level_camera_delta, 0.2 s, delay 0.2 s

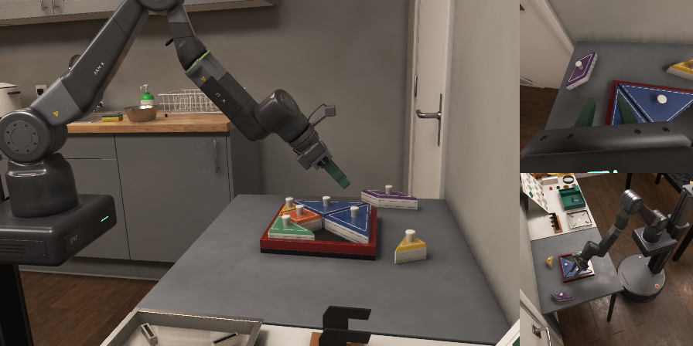R 179 288 1021, 65 76 4, 0 5 -100, 40. Base. Camera 387, -1 25 97, 100 5 0

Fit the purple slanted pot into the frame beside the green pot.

R535499525493525498500 B500500500
